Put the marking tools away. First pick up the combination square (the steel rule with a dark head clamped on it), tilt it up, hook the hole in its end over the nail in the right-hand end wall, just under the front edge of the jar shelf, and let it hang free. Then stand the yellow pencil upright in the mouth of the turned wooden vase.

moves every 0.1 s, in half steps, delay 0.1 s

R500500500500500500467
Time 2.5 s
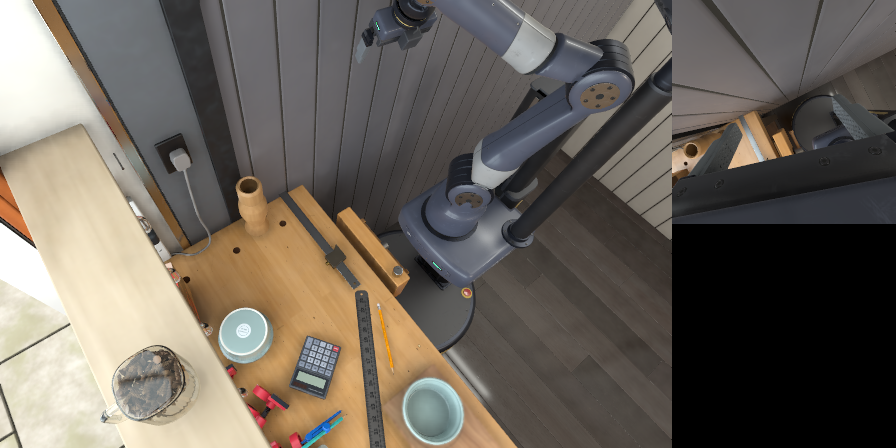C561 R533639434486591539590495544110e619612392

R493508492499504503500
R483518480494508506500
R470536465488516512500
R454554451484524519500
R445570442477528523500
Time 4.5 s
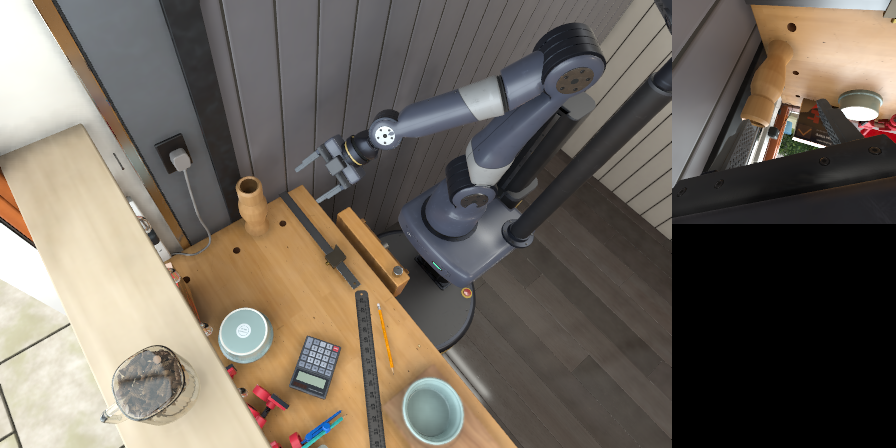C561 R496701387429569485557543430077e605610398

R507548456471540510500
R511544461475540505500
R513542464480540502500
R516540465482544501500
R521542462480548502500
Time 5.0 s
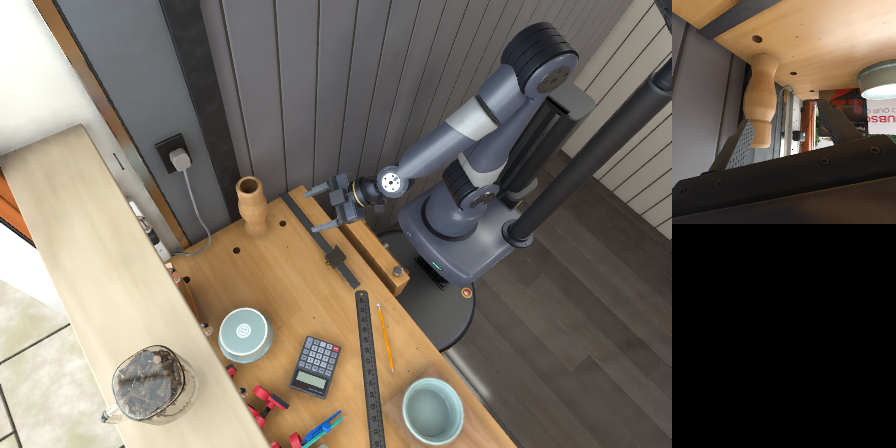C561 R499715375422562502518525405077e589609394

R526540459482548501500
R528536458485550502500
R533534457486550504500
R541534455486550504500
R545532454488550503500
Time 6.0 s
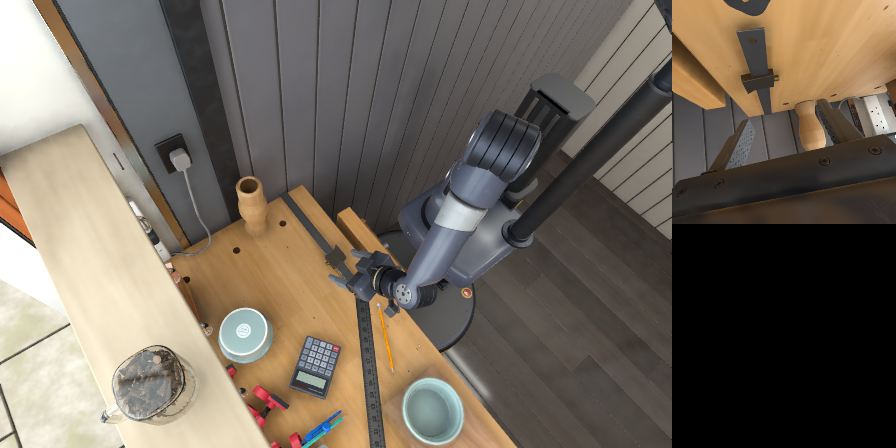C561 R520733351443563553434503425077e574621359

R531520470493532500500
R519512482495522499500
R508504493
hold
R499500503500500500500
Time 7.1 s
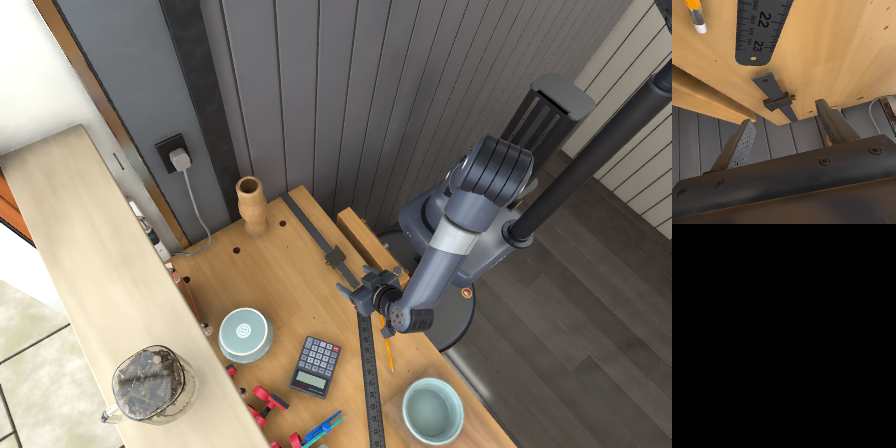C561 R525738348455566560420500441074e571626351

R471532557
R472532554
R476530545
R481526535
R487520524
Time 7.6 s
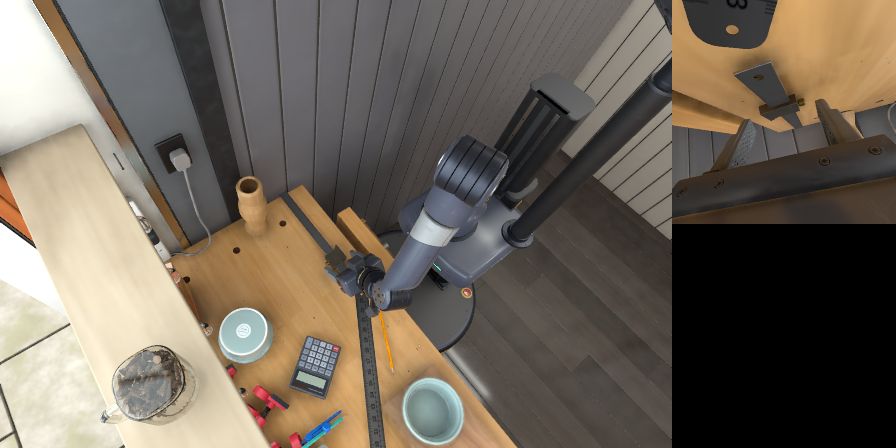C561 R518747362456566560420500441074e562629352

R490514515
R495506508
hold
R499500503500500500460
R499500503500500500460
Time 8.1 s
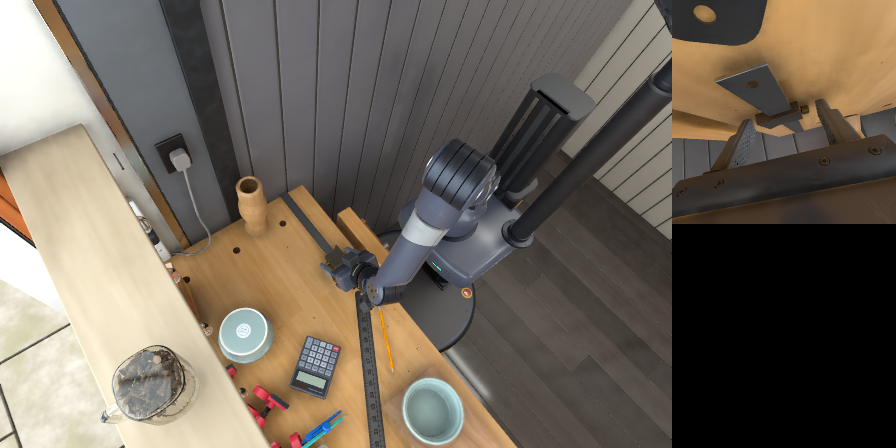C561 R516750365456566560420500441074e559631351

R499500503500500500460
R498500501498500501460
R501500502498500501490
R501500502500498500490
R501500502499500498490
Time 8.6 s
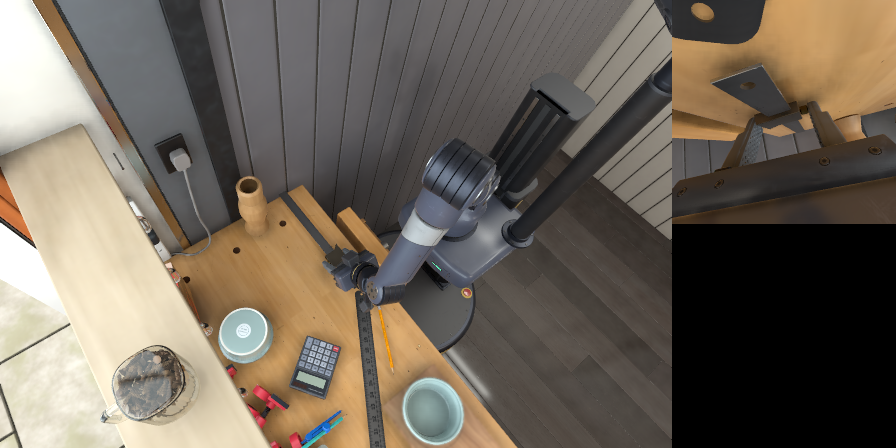C561 R516750366456566560419500441057e559631351

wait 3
R499500503500500500500
hold
hold
R496480493497504507500
R490460483492510514500
R483436471483516522500
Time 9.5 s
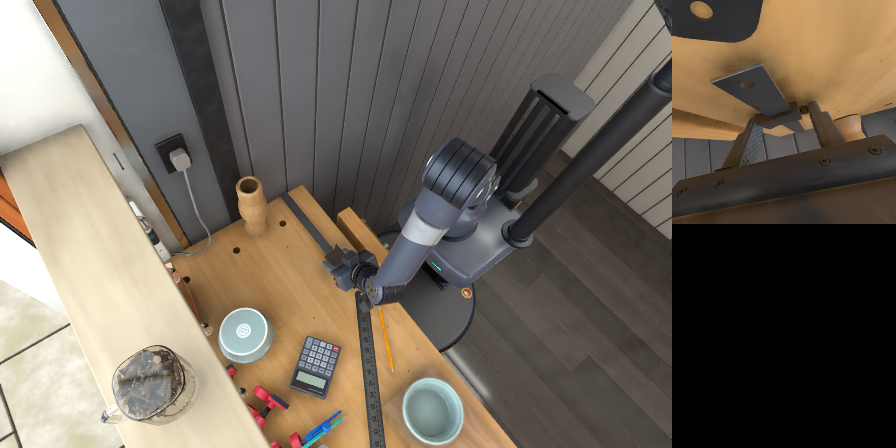C561 R515749365456566560419499442057e559630352

R475420459477522528500
R467412452469526530500
R460418452465526528500
R453424456463526527500
R451430462463528527500
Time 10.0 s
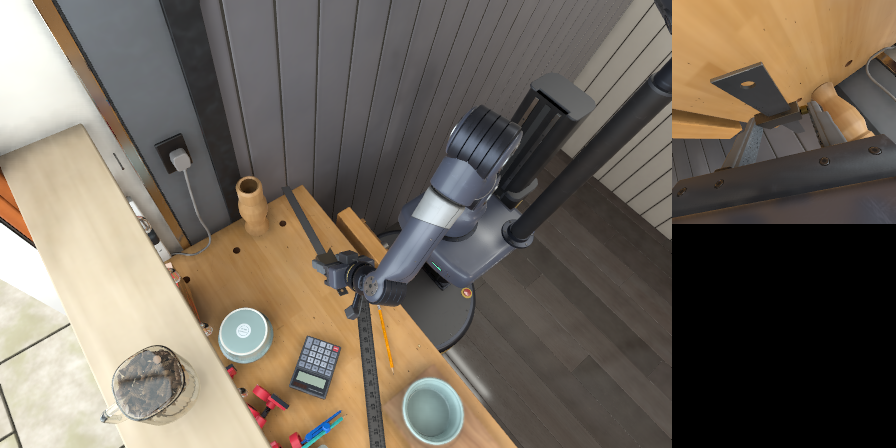C561 R508729353452569554413467464057e568621362

R449430465462530525500
R448432471461530524500
R451434476462530523500
R454434481465532523500
R457432486464534522500
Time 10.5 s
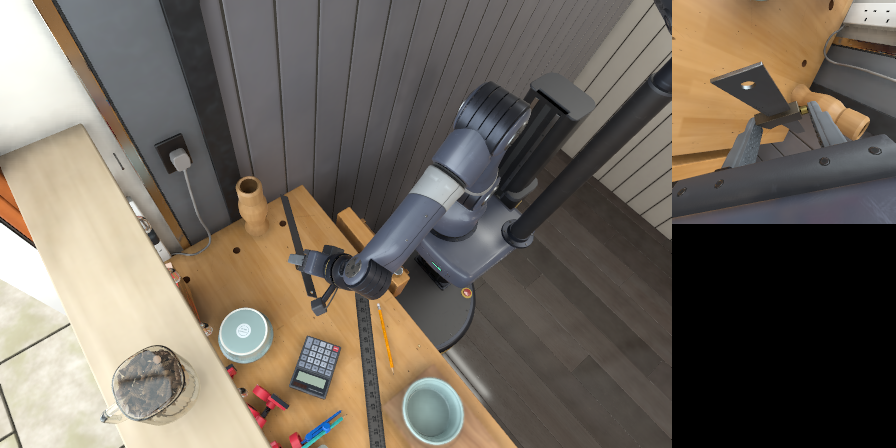C561 R494711344449575541419442505057e570617370

R457432491464534522500
R459430494465534519500
R460428496465536519500
R461428498465536519500
R460426499465536519500
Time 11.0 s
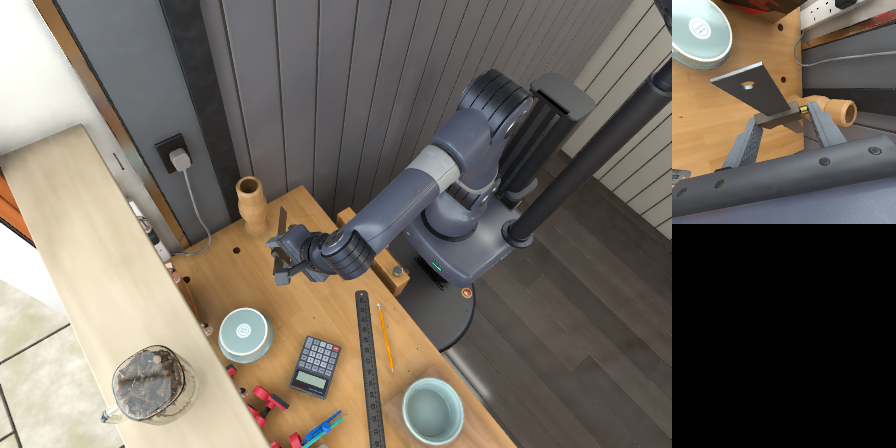C561 R482693341447578533440438551057e571615375

R457420502465534519500
R452416505463534520500
R449412507461532521500
R443408511462530523500
R437400515463528524500
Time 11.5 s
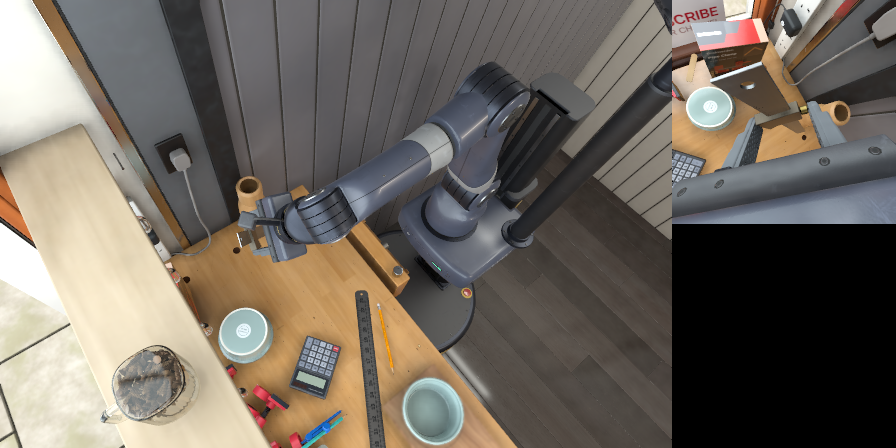C561 R468669341442578522476457587057e570615379

R434398518464526526500
R432396522465524528500
R433398524468522528500
R437400524471520526500
R444408524475518524500
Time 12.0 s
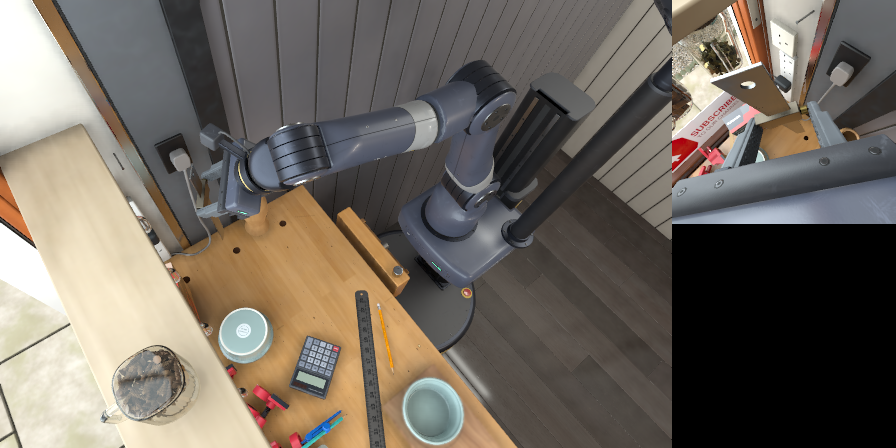C561 R451645345429569513502483599057e565616380

R458428520481514518500
R472450515487512513500
R486472508492506507500
R498490504498502504500
hold
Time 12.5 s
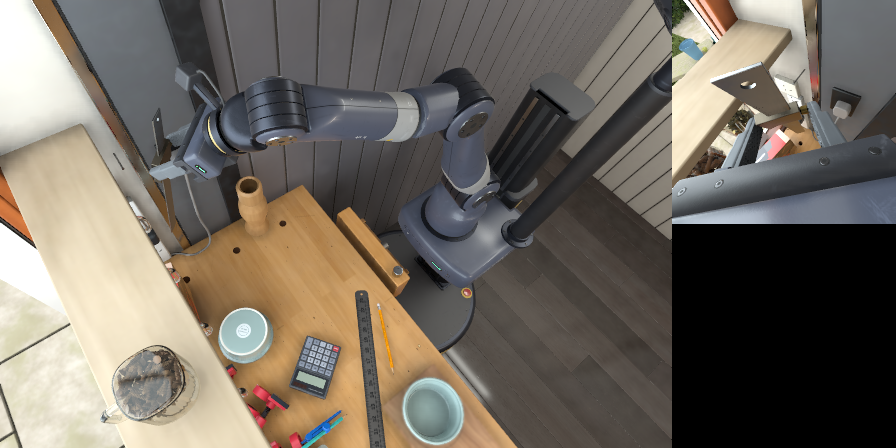C561 R440629349422561512516501599057e558620379

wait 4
R502496503
hold
hold
hold
R496510505499502498500
R489526509498506497500
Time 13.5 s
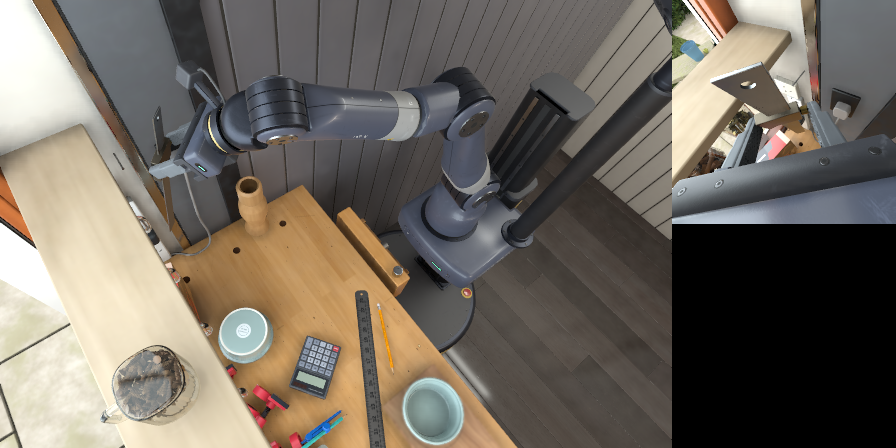C561 R440629350422561512517501599057e558620379

R477546512499510494500
R470558513498512492500
R467566515497514490500
R466570518497514490500
R465570516497514490500
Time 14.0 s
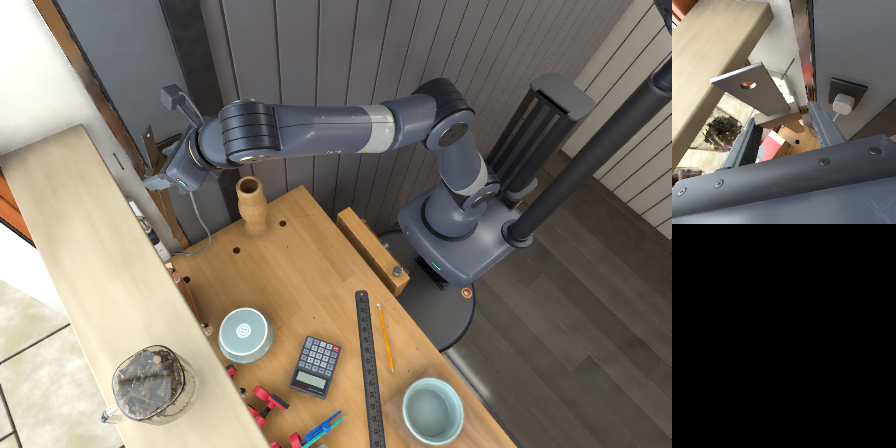C561 R433643353428567519527502596057e551624377

R467566515497514490500
R470564516497512490500
R470560516498512492500
R476550514499510494500
R480542510497508495500
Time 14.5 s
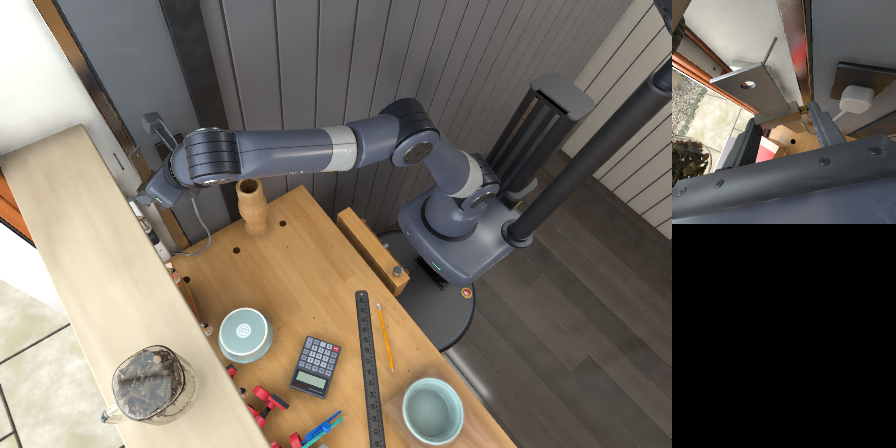C561 R424661356437573525538501592057e539633374

R486528508498506497500
R491522508498506497500
hold
R501500502
hold
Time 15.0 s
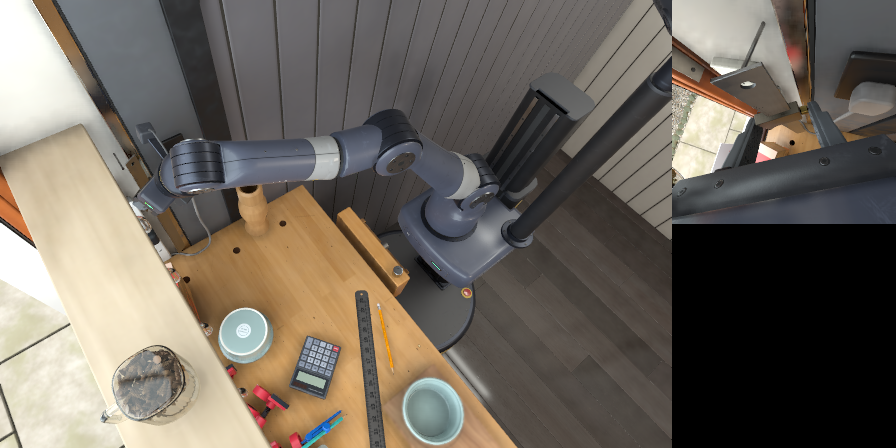C561 R420668358440576527543502590057e533639373

hold
hold
R500500500
R497504499
R495506499
R495506499
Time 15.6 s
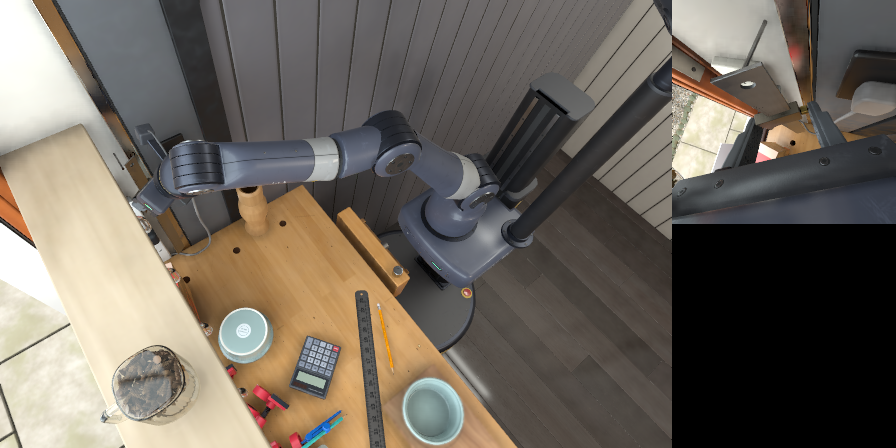C561 R420669358440576527543502590057e532640373

R496504500
R497502502
R498502501
R497504499
R496504500
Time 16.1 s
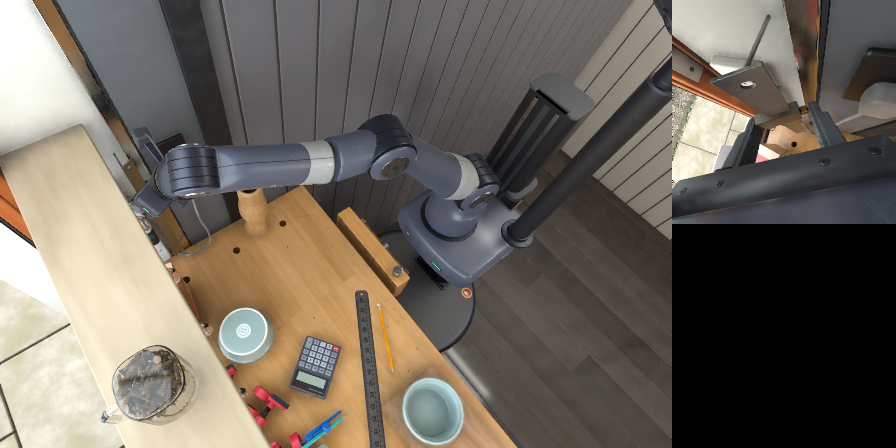C561 R418671357440576527543502590057e531642372

R496504500
R496502500
R494500501
R493500504
R494500506
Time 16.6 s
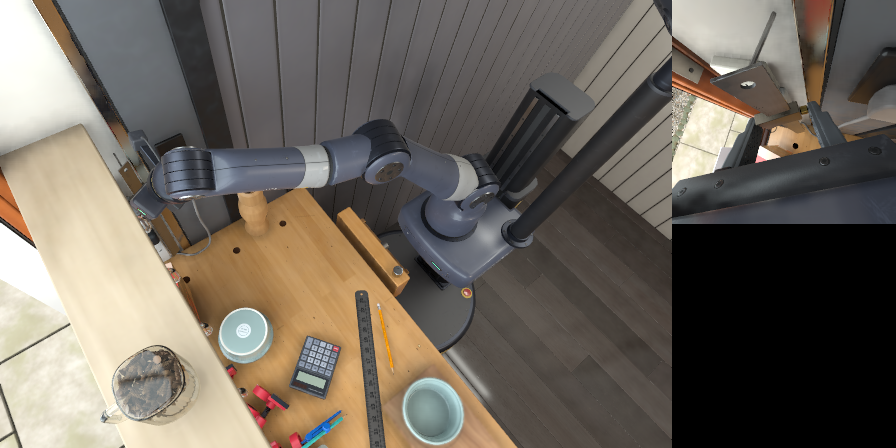C561 R416672357440576527543502590057e529644372

R496498505
R496498505
R497500507
R498500508
R500498507
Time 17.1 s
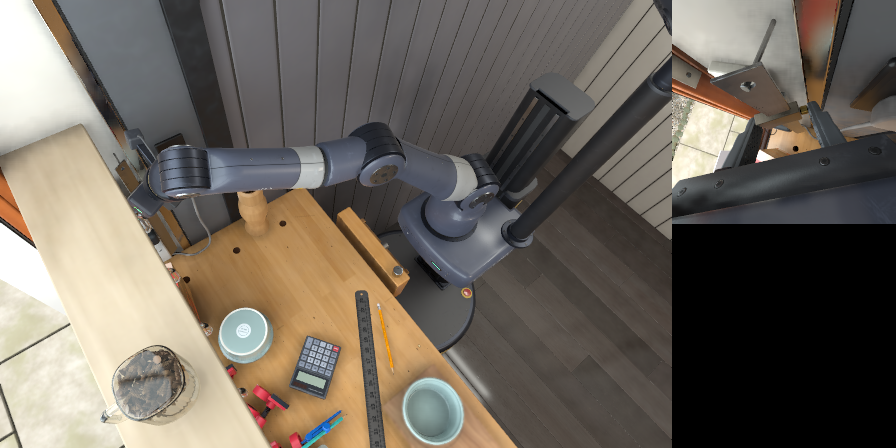C561 R414673359440576527543502590057e527647372

R500500507
R497500507
R497500507
R500500504
R503498501
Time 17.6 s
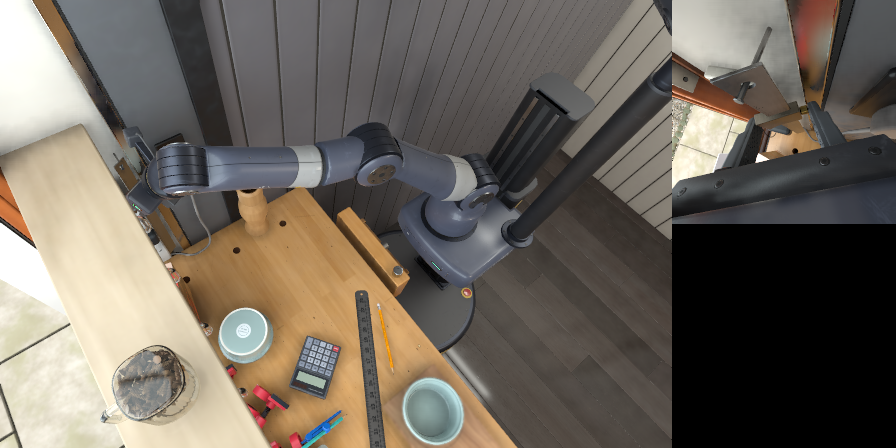C561 R413673360440576527542502591057e526647373

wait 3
R503498501
hold
R503498501500500500510
R503498501500500500505
hold
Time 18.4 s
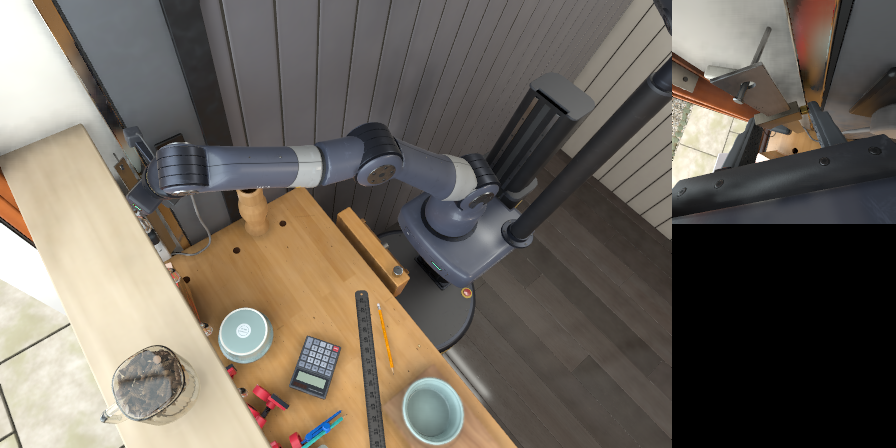C561 R413673360440576526543502590061e526647373

hold
hold
hold
R512494500509494499500
R522490498515488498500
R537488496524480497500
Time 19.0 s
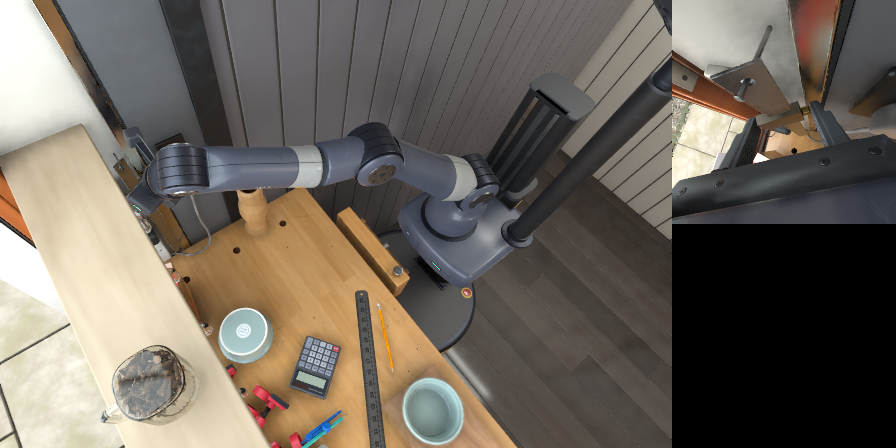C561 R414673360440575527541499591062e527646373

R548488495535474496466
R559488493541474494500
R562494491544474492500
R563498488549476492500
R560500487549480492500
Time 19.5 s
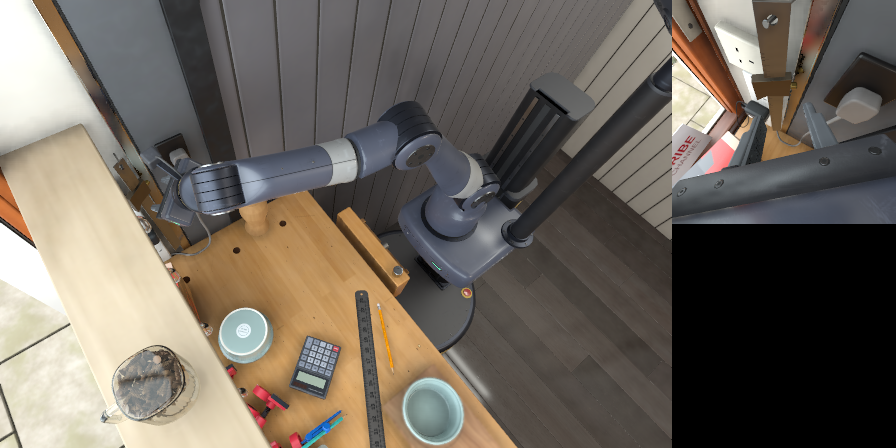C561 R427671358436568537519468593042e541632372

R556502485550484491500
R553504487550488491500
R549506485551490493500
R547504486554490493500
R546504487554492493500
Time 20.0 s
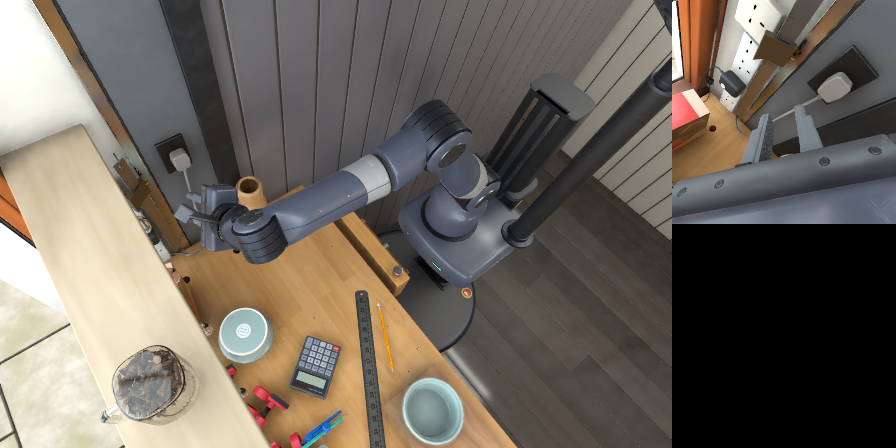C561 R442672354434551555502428569028e550627368

R544502488552494494500
R539500488554496496500
R537496487553496499500
R536494486553496499500
R536492486553496499500
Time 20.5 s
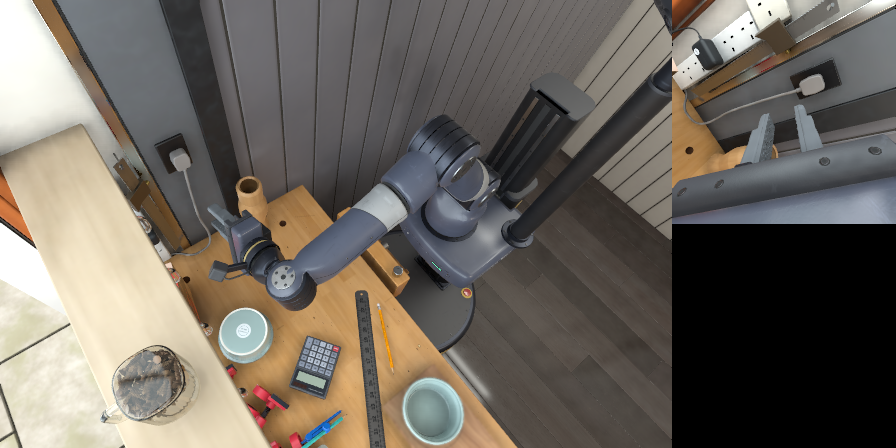C561 R454672349431517570495402519028e553629359

R534492487553496499500
R531492486553496499500
R530492484554498500500
R529490483554498500500
R528490481554496500500
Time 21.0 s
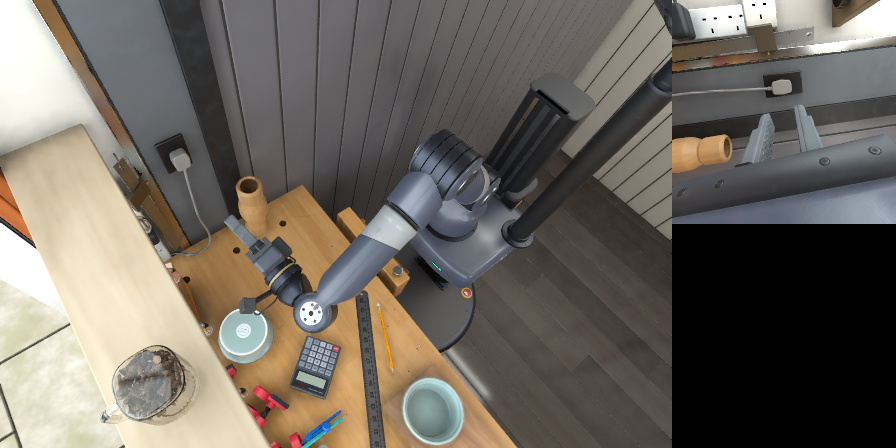C561 R462670344428482567494405469028e553632355

R527490479554496500500
R526492477554496500500
R524492478552496501500
R524494478553496503500
R523498477556498504500
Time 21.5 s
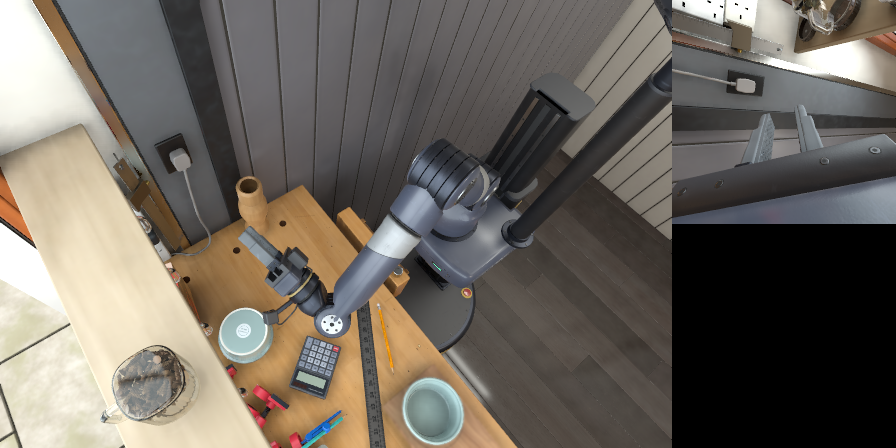C561 R468667338426455550496429430028e553633353

R522500475556498504500
R524502474553498503500
R525504476554498505500
R525508476552498506500
R525510476552498506500
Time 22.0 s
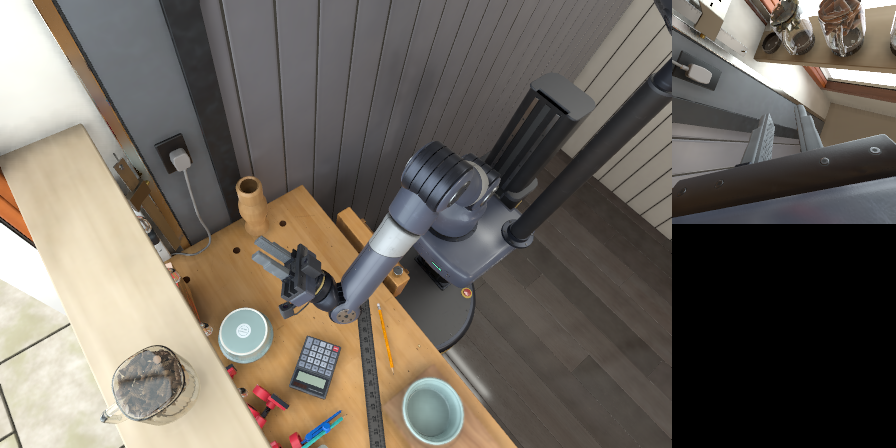C561 R475668331427435518500473404028e550635353

R525514476553498508500
R527516479553498510500
R529520478551496511500
R532522479552496513500
R531524482551498516500
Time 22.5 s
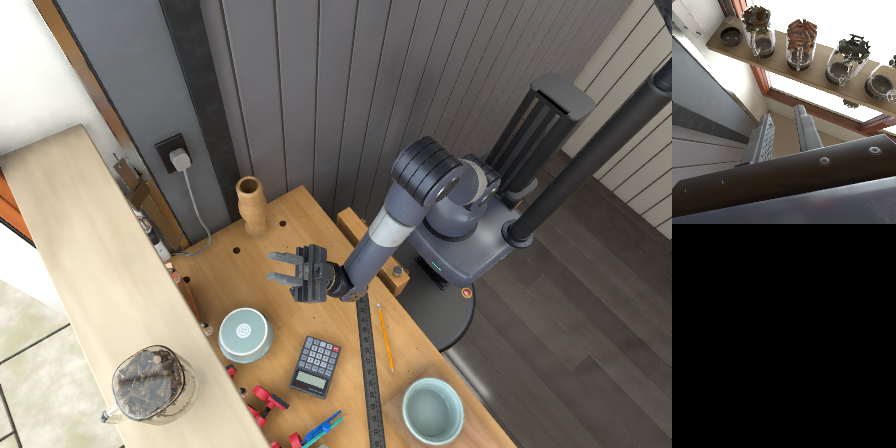C561 R482672324432429482503523403028e547636356

R535526484552498518500
R536528486551496519500
R539530488550494521500
R542532491548494525500
R544532492547494528500
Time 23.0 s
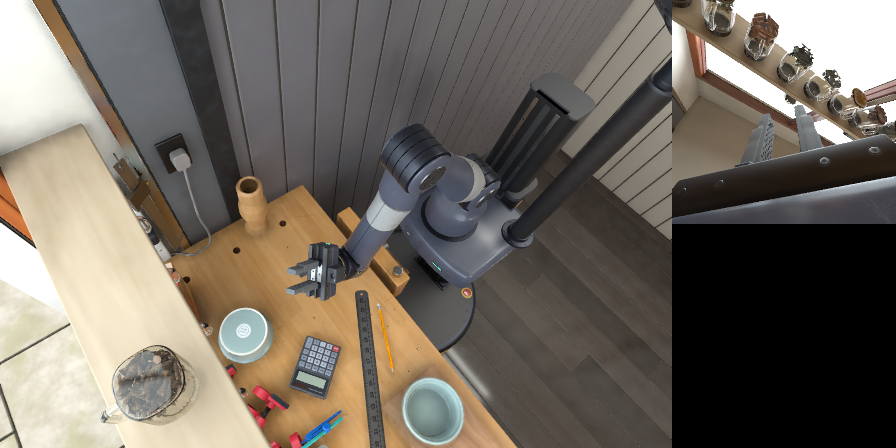C561 R491680319444436447498565424028e542635363

R545532494545494532500
R547532497544492534500
R549534501542492535500
R550534502539490537500
R550534505537488538500
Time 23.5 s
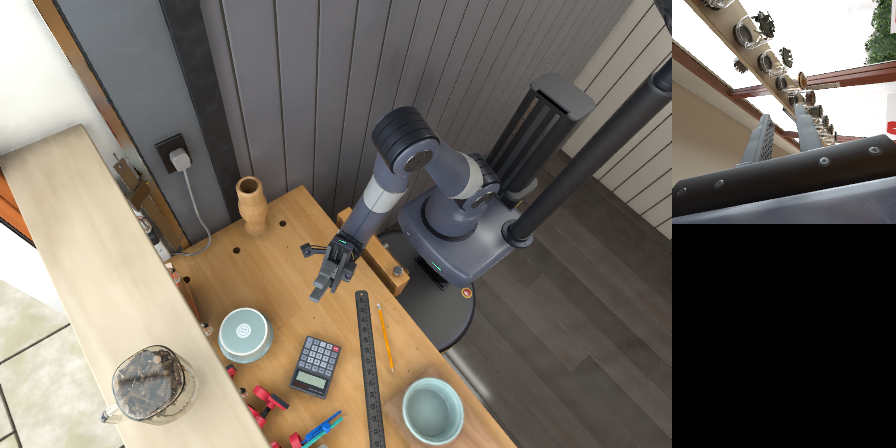C561 R503689318465451420479587456028e538634372

R549534508536488541500
R549534508533488543500
R549538508533488543500
R547540509530486543500
R547540512528486544500
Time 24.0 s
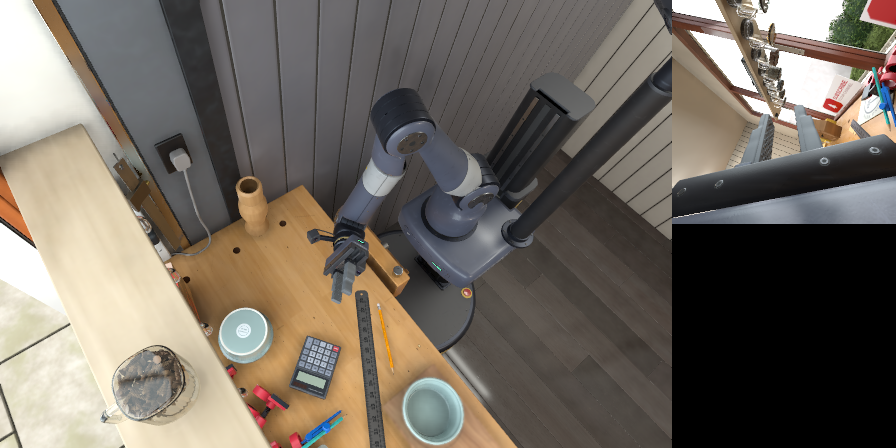C561 R517699319489472405448584481028e538632380

R543542514528486544500
R540544513528484544500
R539544514528484544500
R538546512528484544500
R536548513528484544500
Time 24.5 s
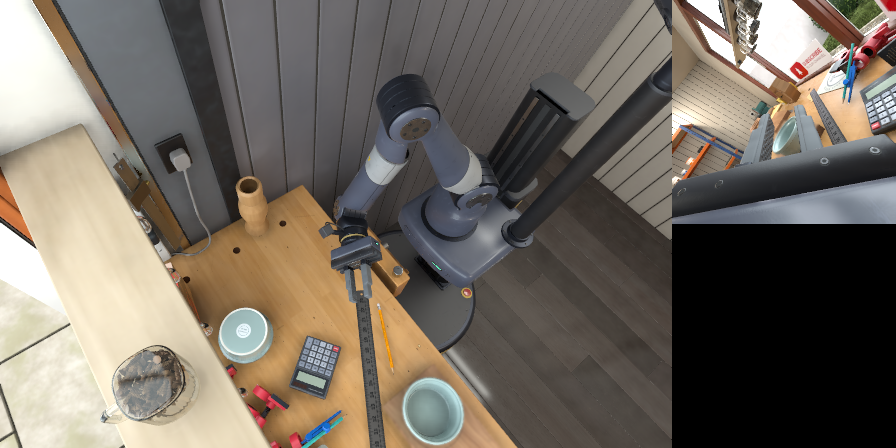C561 R528711323509498400420560491028e540629385

R534548514528484544500
R533548515528484544500
R532550514530484543500
R532550514532486542500
R530546515533486539500
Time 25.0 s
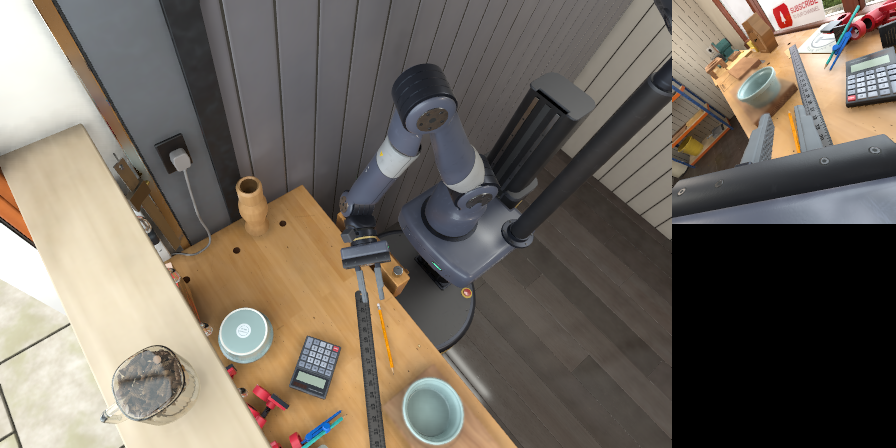C561 R537724326519530406404526489028e547624386

R529542513529488534500
R523532512524492525500
R518522510517496518500
R510510506510498508500
R504502502
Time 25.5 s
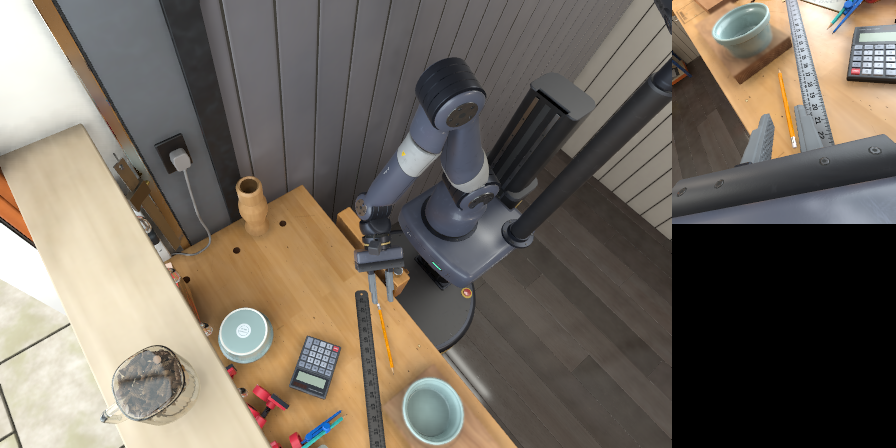C561 R545735330514557419401501483028e557619384

R501500502500500500500
hold
hold
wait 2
R499500498
hold
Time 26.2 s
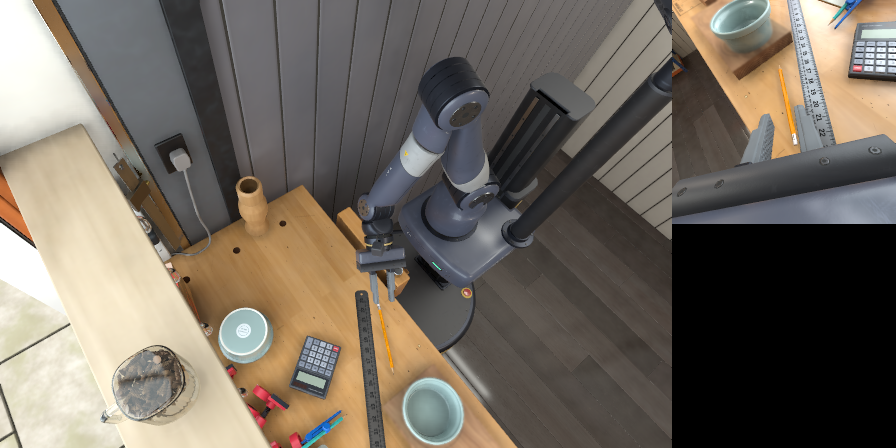C561 R545735330514557419401501483028e557619384

hold
hold
R502510492503500501495
R504524484504500502500
R507540477505500501500
R506548475505502501500
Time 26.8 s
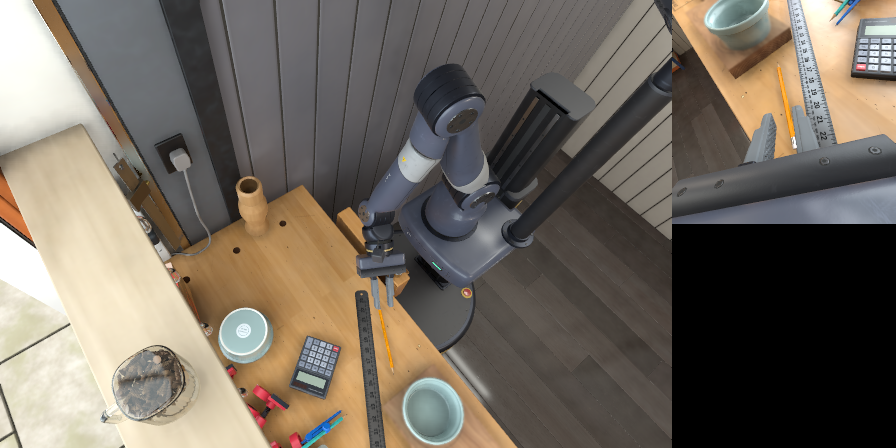C561 R545738327514559421401500483023e555620382

R506546478
R505540485503500501500
R502530492
R501522495
R502512499
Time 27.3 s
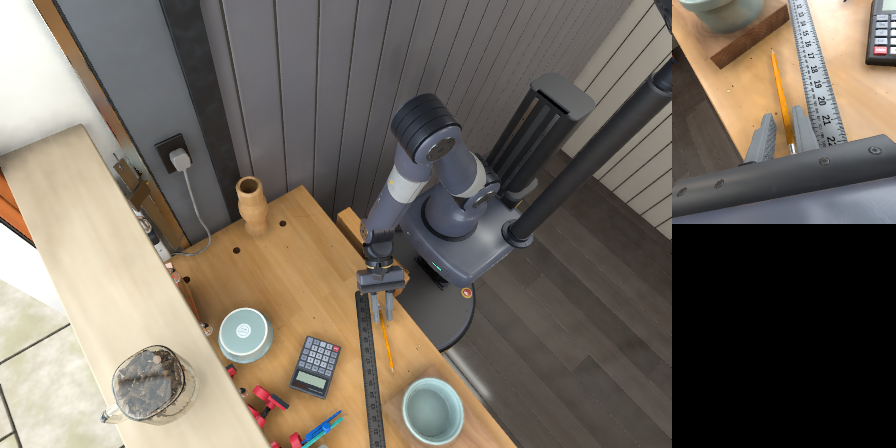C561 R546749322513562422401500483023e546628372

hold
hold
R501502502500500500478
hold
hold
hold
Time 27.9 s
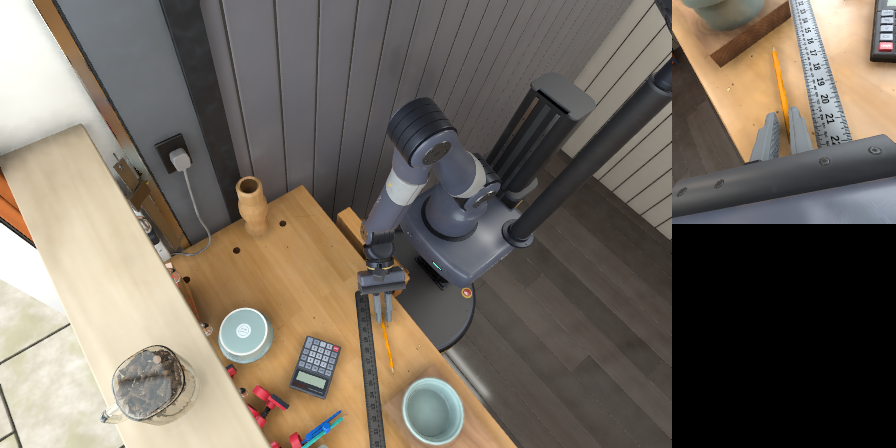C561 R547750322513561422401500483008e545630371

hold
hold
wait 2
R492486502500508496500
R485468506500516488500
R482446513499526482500
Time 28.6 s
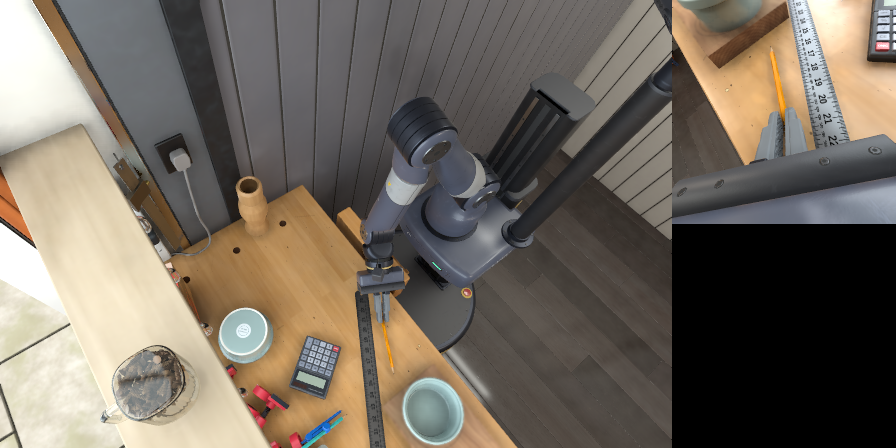C561 R546749322512561422401502486007e545629372

R477432516499534475500
R473428516496538470500
R471428517495542468500
R471432517495544468500
R470436516493546469500
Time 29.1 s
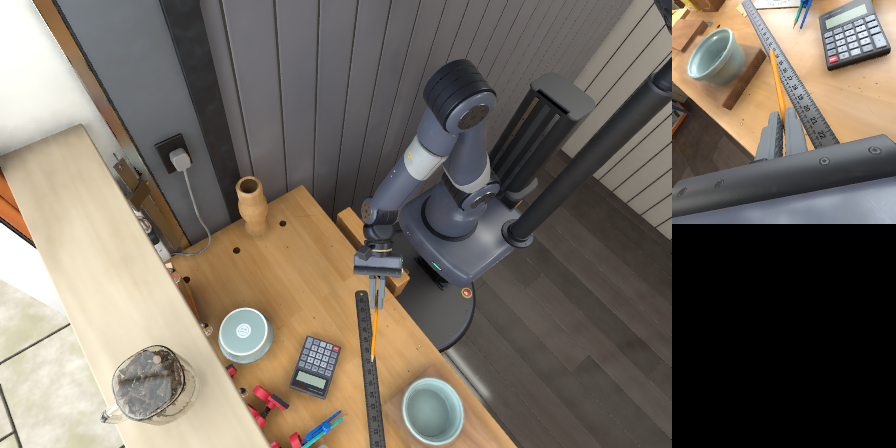C561 R539732326501558418405525516007e561617383

R466442513492546472500
R465446512491546473500
R464448510489546474500
R461450512487548475500
R459450513486548476500
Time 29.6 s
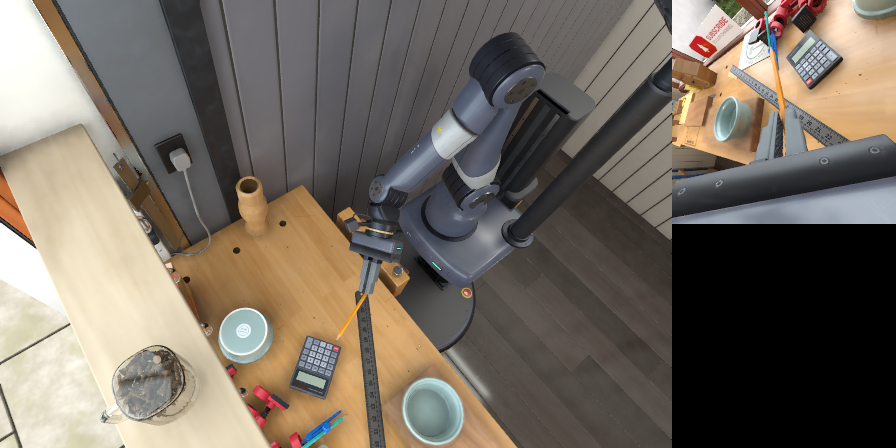C561 R530717329481554418430551550007e580611392

R457452514482548478500
R455456515482546481500
R455458518482546481500
R455460522480546479500
R457462526479548480500
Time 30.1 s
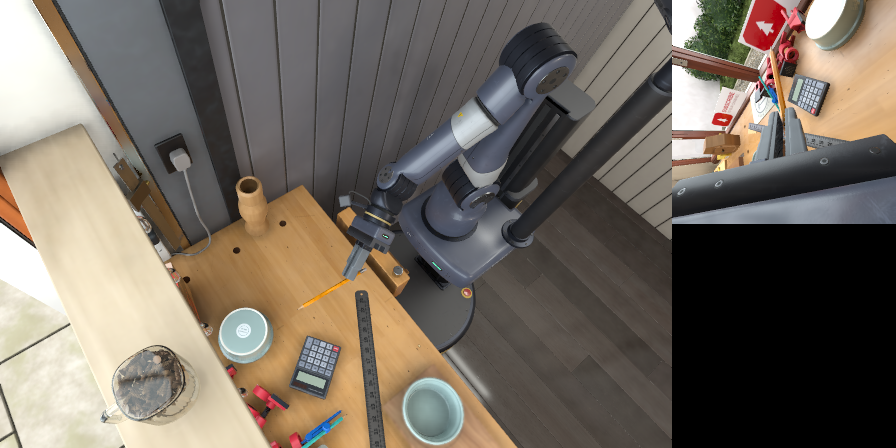C561 R518704333456548424468571563007e592609396

R458464527477546481500
R459466529477546481500
R461470533477546481500
R465472535477544481500
R469474537476542479500
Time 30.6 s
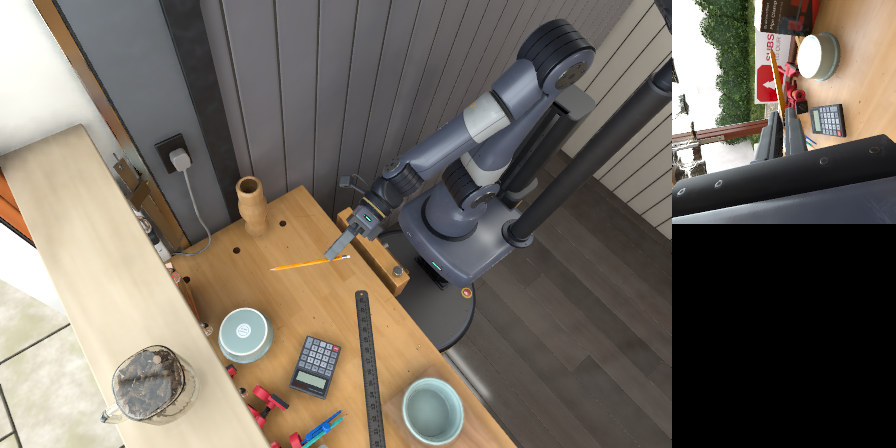C561 R507695341434544439510585551007e601609399

R470478539476544479500
R472480540476544479500
R476482538476540479500
R482486529481528484500
R489490521488518491500
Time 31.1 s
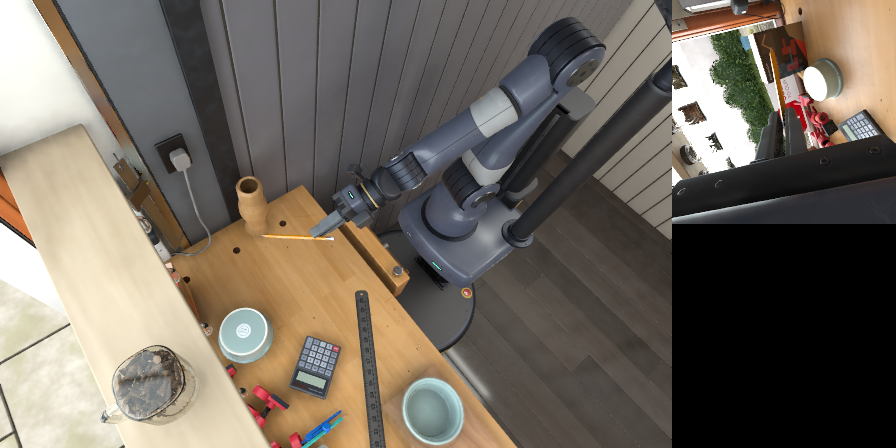C561 R500690351422547458542588521007e606610402

R493494516491514493500
R494494513491512493500
R494494513491512493500
R494494513493512492500
R493494516489516490500
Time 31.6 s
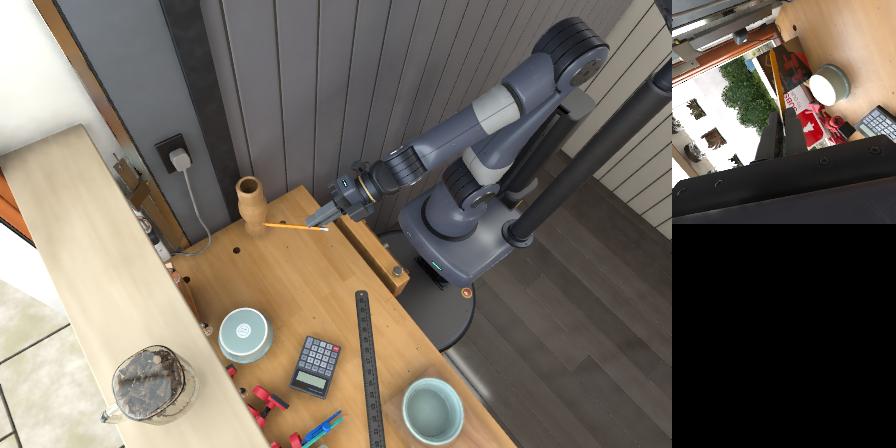C561 R497688355420549465550586505007e608610402

R490488527481526484500
R486482539473534479500
R486478543468538477500
R484476544468538477500
R486472546468538477500
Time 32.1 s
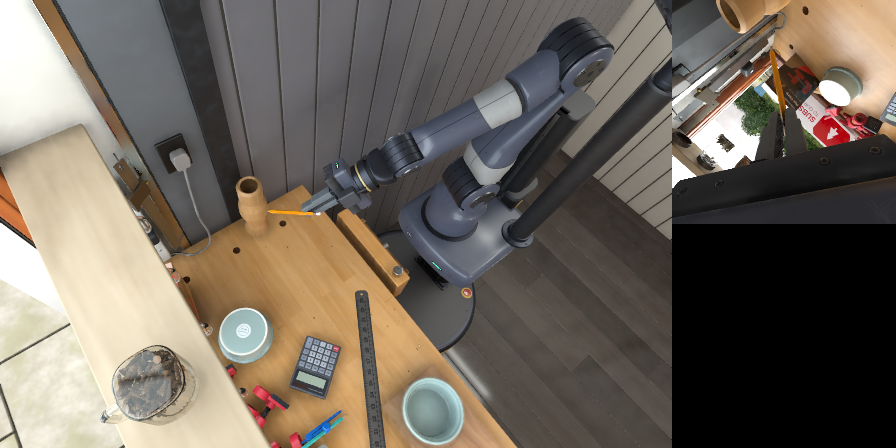C561 R495684363421555475561575475007e610610403

R485468549467538480500
R486466550468538482500
R487464552468538482500
R487460557466538483500
R491458559465538481500
